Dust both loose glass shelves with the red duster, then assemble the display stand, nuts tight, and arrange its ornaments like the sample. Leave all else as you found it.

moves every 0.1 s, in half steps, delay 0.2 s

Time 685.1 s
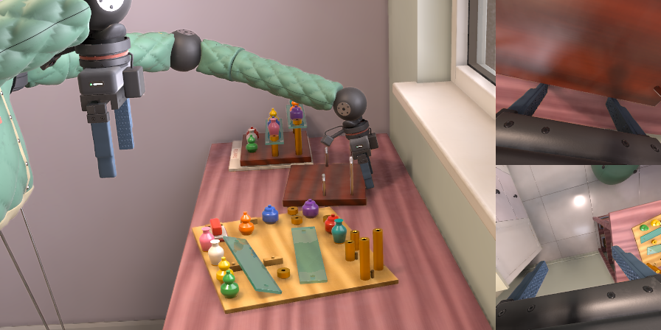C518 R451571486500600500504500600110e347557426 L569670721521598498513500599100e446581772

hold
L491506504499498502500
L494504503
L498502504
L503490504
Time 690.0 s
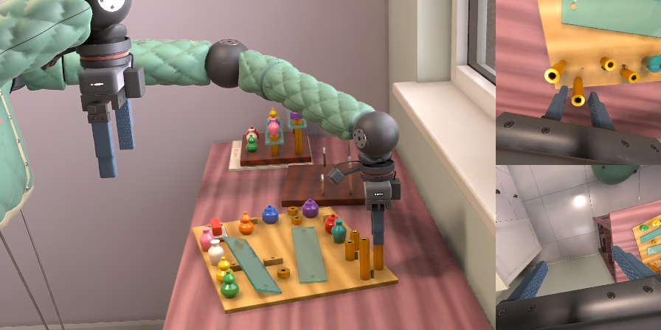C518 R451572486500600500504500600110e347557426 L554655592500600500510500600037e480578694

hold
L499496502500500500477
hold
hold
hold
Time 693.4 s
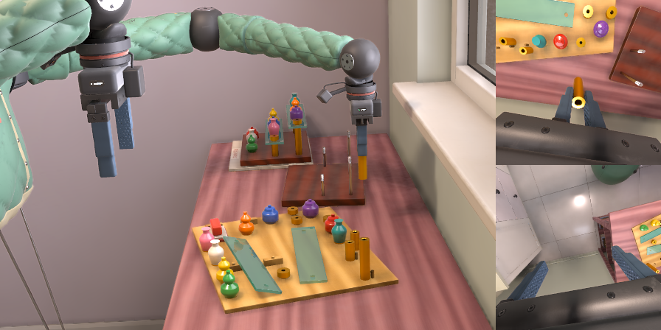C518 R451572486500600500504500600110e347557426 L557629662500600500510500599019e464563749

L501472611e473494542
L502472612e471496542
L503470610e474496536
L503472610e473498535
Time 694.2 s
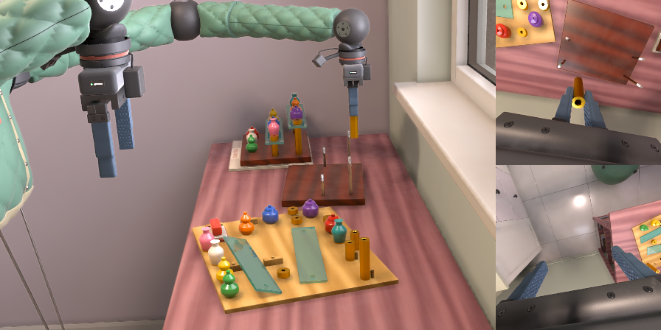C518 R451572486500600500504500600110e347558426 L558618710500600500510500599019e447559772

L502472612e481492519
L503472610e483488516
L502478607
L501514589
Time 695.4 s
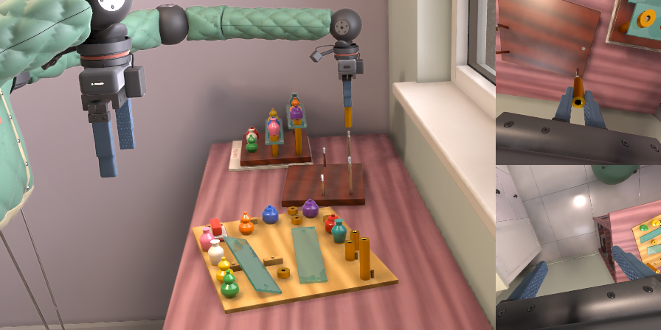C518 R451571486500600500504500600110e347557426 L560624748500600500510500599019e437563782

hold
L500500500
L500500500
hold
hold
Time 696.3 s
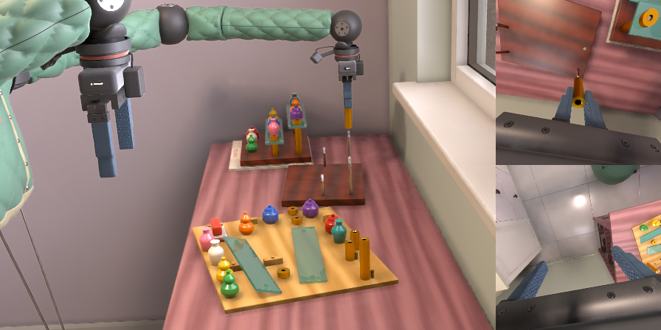C518 R451571486500600500504500600110e347557426 L560626748500600500510500599019e438563782

L497524501
L497534501
L497546501
L499552502
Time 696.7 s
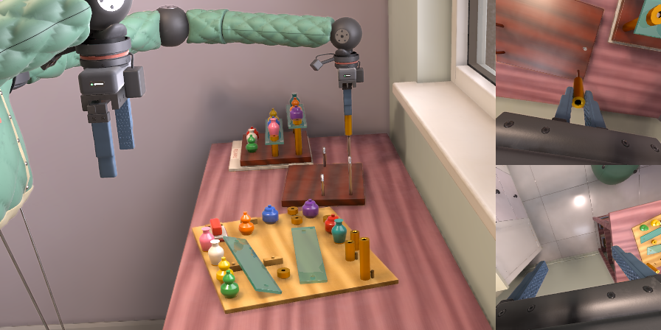C518 R451572486500600500504500600110e347557426 L560633748500600500510500599019e438566782

L499558502
L497554501e512522486
L496552503e512520486
L497546501e516520483
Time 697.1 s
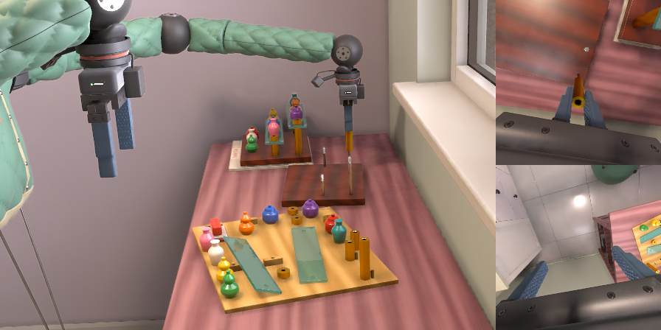C518 R451572486500600500504500600110e347557426 L560645748500600500510500599019e439571781

L497534501
L497522501
L497510501
hold
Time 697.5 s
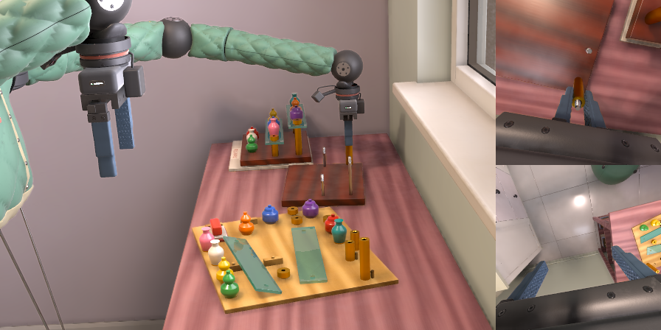C518 R451572486500600500504500600110e347557426 L560653748500600500510500600019e439573780

hold
L499500502500500500515
hold
hold
hold
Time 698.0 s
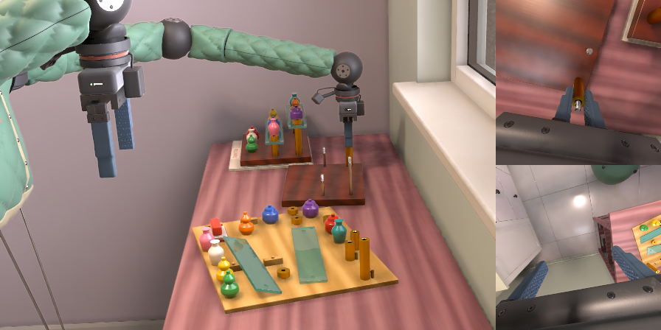C518 R451571486500600500504500600110e347557426 L560653748500600500510500600034e439574780

L497492501
L497470501
L497444501
L497418501
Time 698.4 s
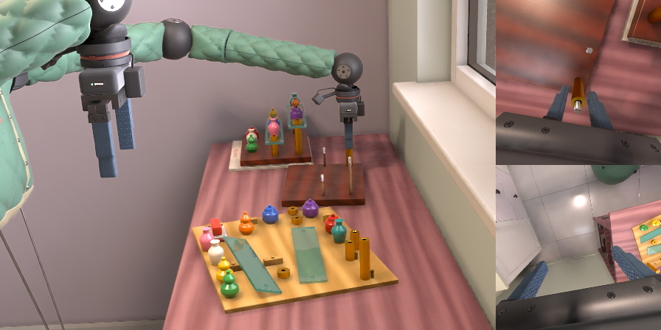C518 R451571486500600500504500600110e347557426 L560653748500600500510500599034e439573780

Re511490501 L497410494e507470495
L495428461e516472486
L492460426
L490486402
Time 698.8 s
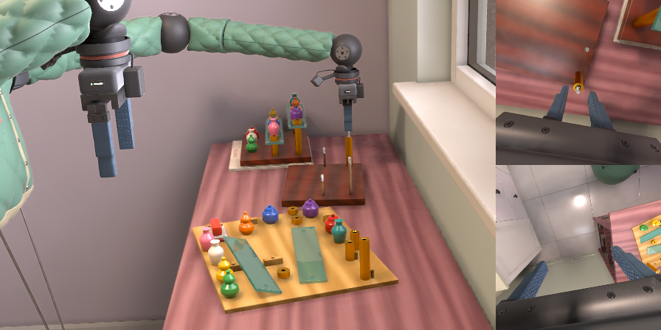C518 R451571486500600500504500600110e347558426 L560636746500600500510500600034e438566781

L490500393
L489506392e537504463
L487506392e539502460
L488504394e540504458
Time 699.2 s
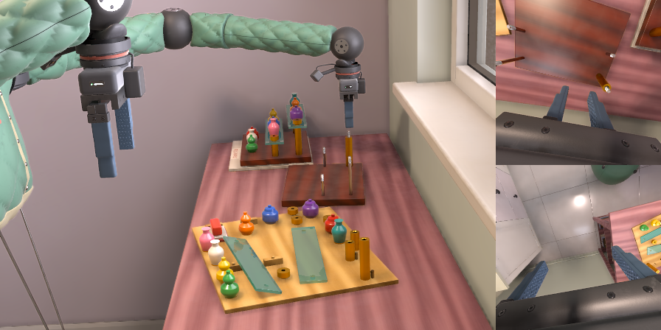C518 R451572486499600500504500600110e347557426 L558634725500600500510500600034e443566776

L488506397e540508453
L489506392e542508450
L489506395e544506446
L488506394
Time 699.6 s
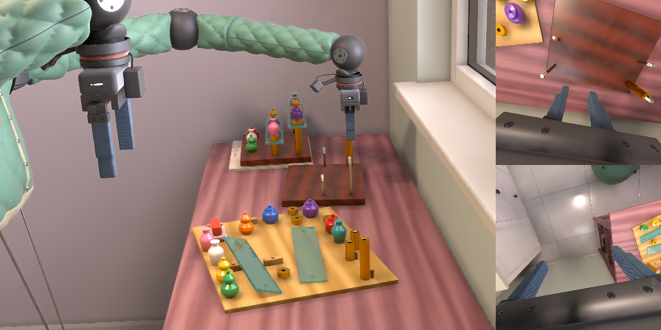C518 R451571486500600500504500600110e347557426 L556636702500600500510500600034e450566769

L489504392
L489506395
L489506395e544508433
L487506392e543506430
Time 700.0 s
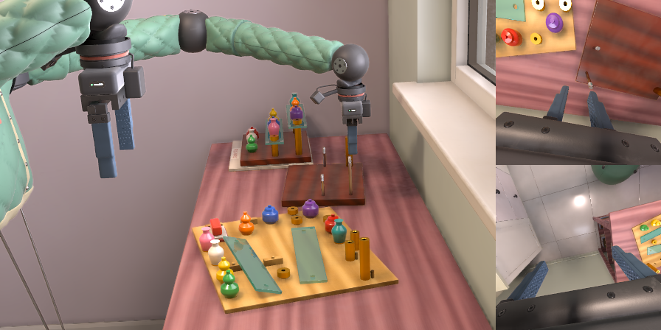C518 R451572486500600500504500600110e347557426 L554638679500600500510500600034e458568758

L489504395e542506427
Re512498499 L489506392e543512423
L489502392e539512421
L488504394e538512418
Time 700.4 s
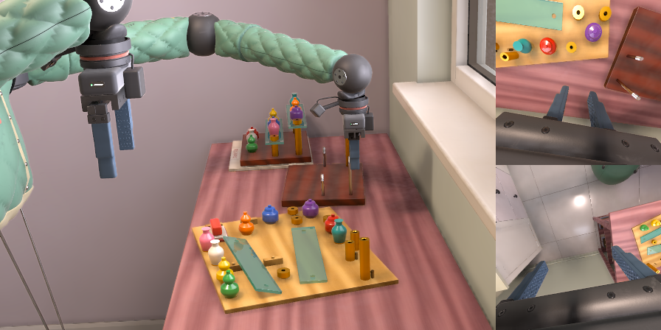C518 R451572486500600500504500600110e347558426 L552640656500600500510500600034e466568745

Re508492502 L488508394e540514415
L489508395e536514410
L490500391
L487504396
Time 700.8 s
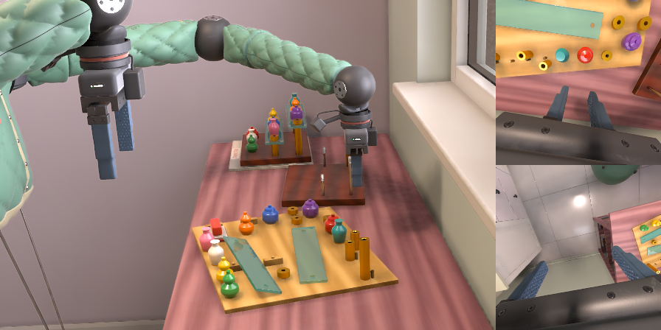C518 R451572486499600500504500600110e347557426 L550642632500600500510500600034e473569729

L489504392498498499503
L489504395e526512398
Re510492503 L488506394e519510395
L488504397e516512396
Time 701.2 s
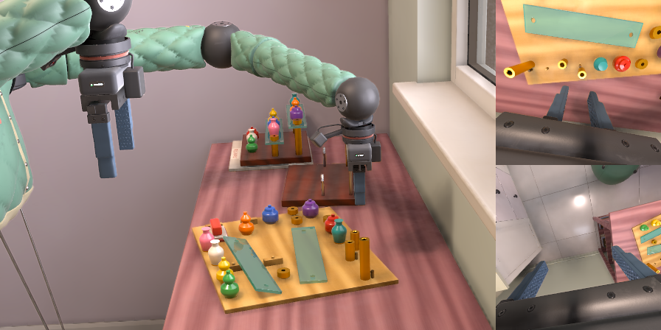C518 R451572486500600500504500600110e347558426 L548643609500600500509500600034e478571711

L489502400
L490508425
L492502451
L497496476
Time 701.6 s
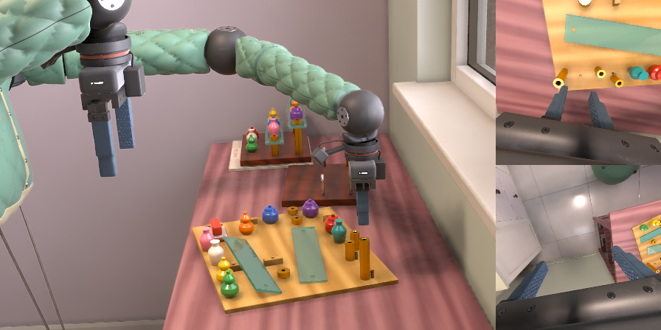C518 R451572485500600500504500600110e347556426 L546645586500600500509500600037e481572694

hold
hold
hold
hold
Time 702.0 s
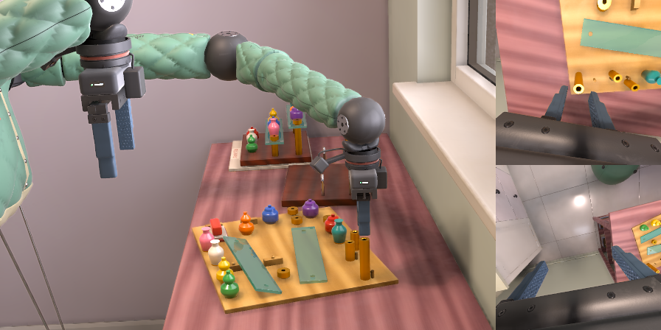C518 R451572486500600500504500600110e347556426 L546645582500600500509500600037e481573691

hold
hold
L496496503
hold
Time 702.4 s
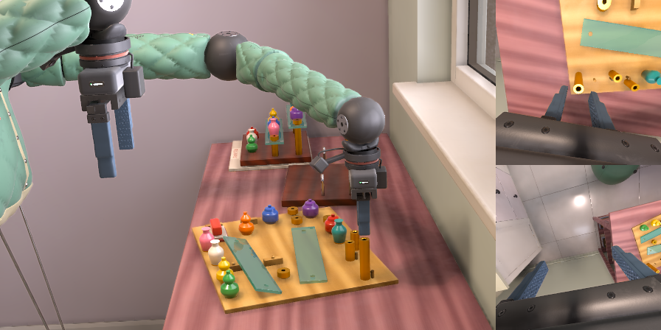C518 R451572485500600500504500600110e347556426 L546645582500600500509500600037e481573691

L498496504
hold
hold
Re511504501 L499516502
L499536502
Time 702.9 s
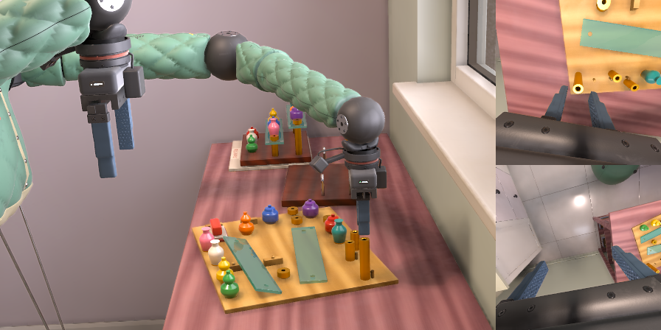C518 R451572486500600500504500600110e347556426 L546645582500600500509500600037e481573691

L498542504
L499530502
L496528503
L496520503
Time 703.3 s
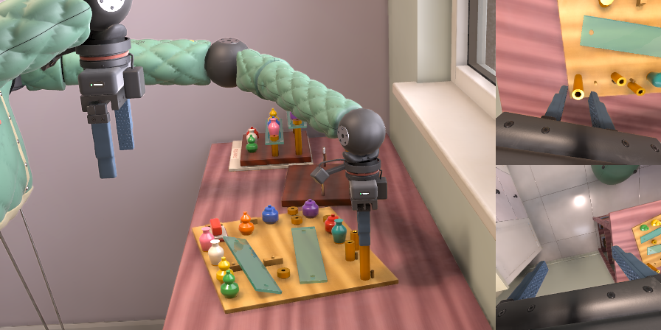C518 R451571485500600500504500600110e347557426 L546652582500600500509500600037e481578691

L497508501
hold
hold
L498496504500500500477
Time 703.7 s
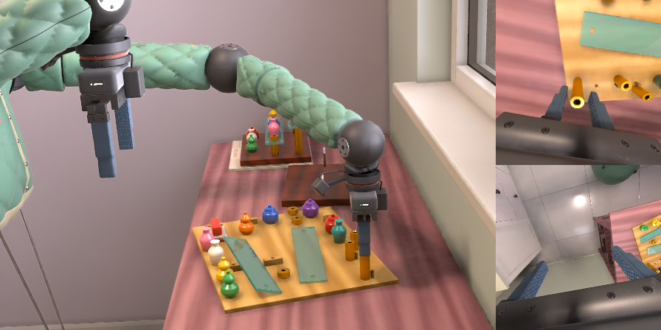C518 R451572486500600500504500600110e347557426 L546656582500600500509500600037e480580690

hold
hold
hold
L497494501
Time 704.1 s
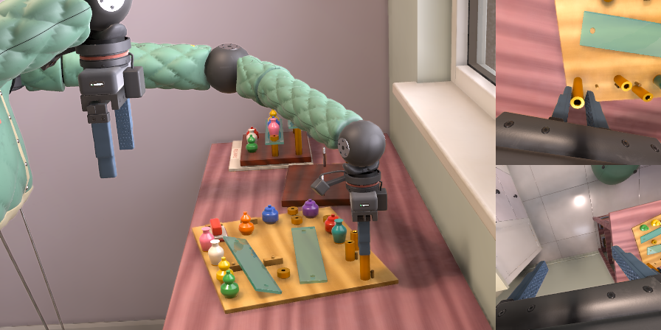C518 R451572486500600500504500600110e347557426 L546656583500600500509500600019e480580690

L497476501
L499456502e503480486
L499442502
L496444503
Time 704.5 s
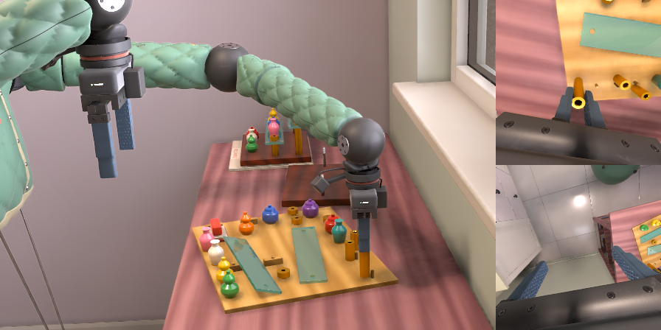C518 R451572486500600500504500600110e347557426 L546651583500600500509500600019e481577691

L496462503
L498486504
hold
hold
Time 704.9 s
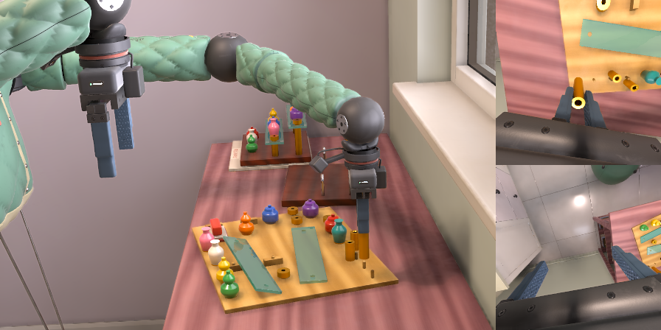C518 R451571486500600500504500600110e348558426 L545645583500600500509500600019e481574692

L501490528
L502482557
L504476583e494492555
L504474597e492488563
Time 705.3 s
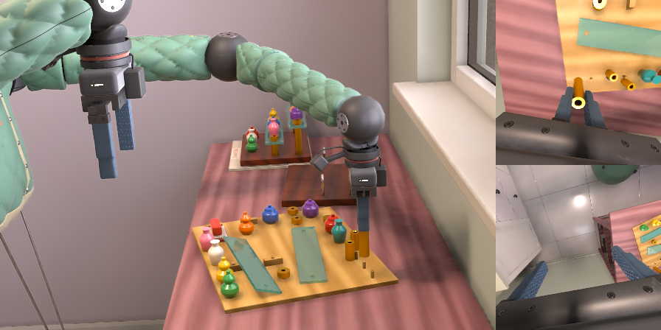C518 R451572486500600500504500600110e348558426 L546643590500600500509500600019e480573697

L505470607e488490570
L504474608e485494571
L506470605
L503474603
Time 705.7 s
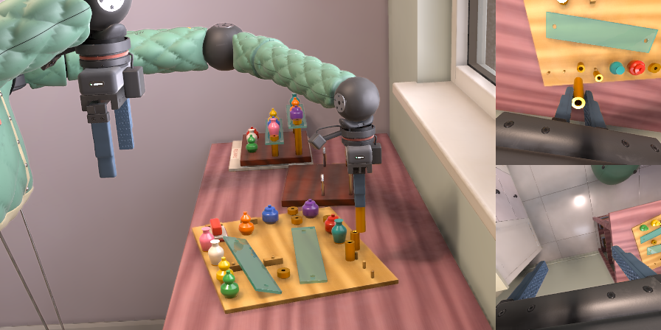C518 R451571486500600500504500600110e347557426 L548638610500600500509500600019e477569716

L504470604
L505470607e479488561
L505472607e478488559
L505472607e474488559
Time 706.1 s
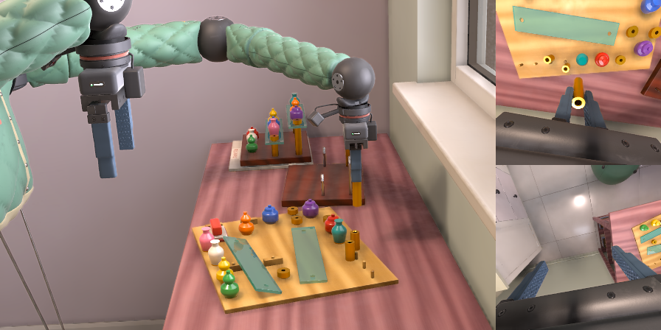C518 R451572486500600500504500600110e347558426 L549633631500600500509500600019e472567733

L503474606
L505472607
L506472605
L506472605e474494545
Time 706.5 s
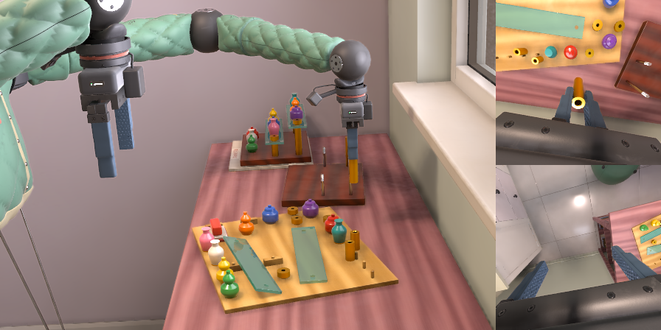C518 R451572486500600500504500600110e347557426 L551627657500600500509500600019e464564748

L505472607e472490544
L504472604e471488542
L503476603
L505476595
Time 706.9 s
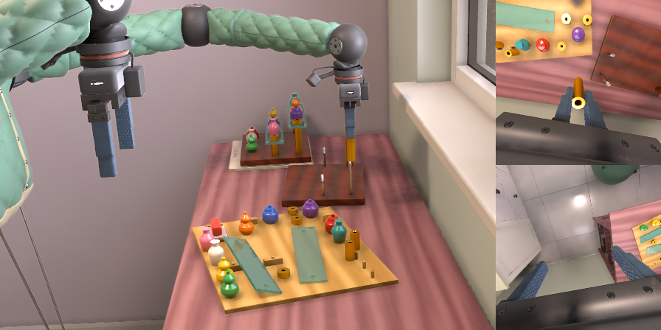C518 R451572486500600500504500600110e347558426 L552623677500600500509500600019e456562761

L502502564
L498526533
L500524509
hold
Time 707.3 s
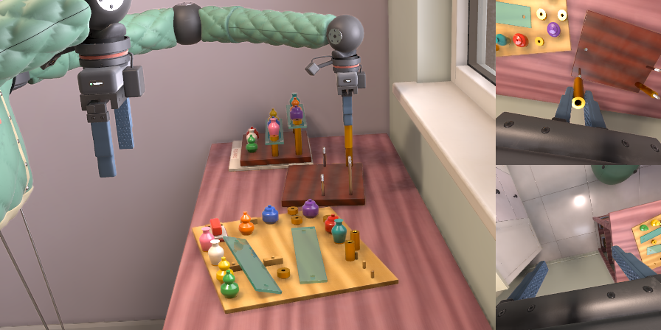C518 R451571486500600500504500600110e347558426 L553623690500600500509500600019e451563767

L497498501
hold
hold
hold
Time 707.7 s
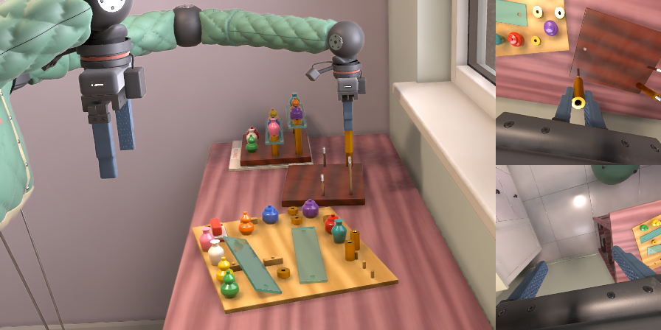C518 R451572486500600500504500600110e347558426 L553624691500600500509500600019e451563768

L497506501
L497514501
L499518502
L499516502
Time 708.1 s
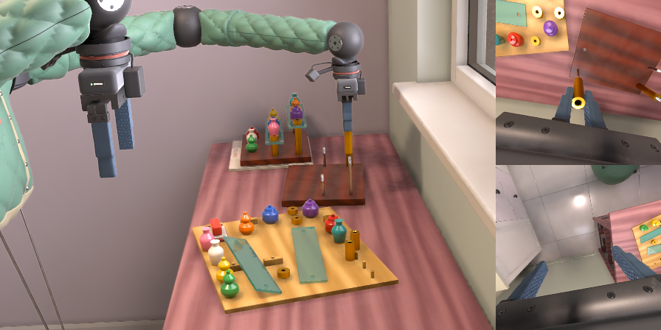C518 R451572486500600500504500600110e347558426 L553627691500600500509500600019e451564767

L497522501e508508489
L496534503
L498546504
L499554502
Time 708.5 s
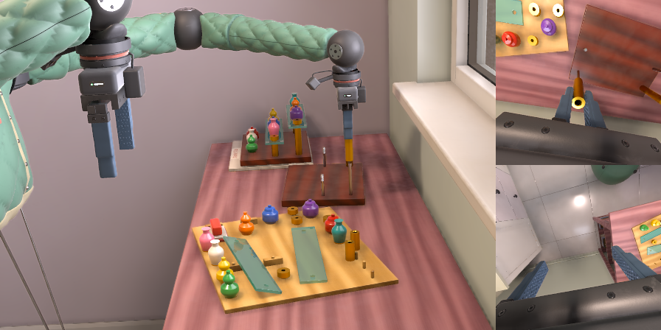C518 R451571486500600500504500600110e347557426 L553632691500600500509500600019e451566767

L499558502
L499554502e510528485
L496554503e510526485
L497544501e510520485
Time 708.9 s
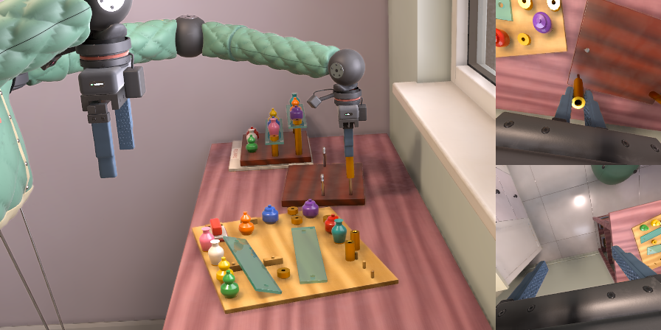C518 R451572486500600500504500600110e347558426 L553645691500600500509500600019e452572766

L496534503
L496522503500500500506
L499508502
hold
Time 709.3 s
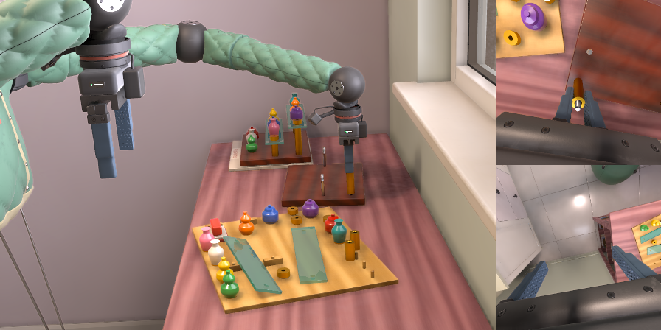C518 R451572486500600500504500600110e347558426 L553653691500600500509500600018e452575766

hold
L496498503
hold
hold
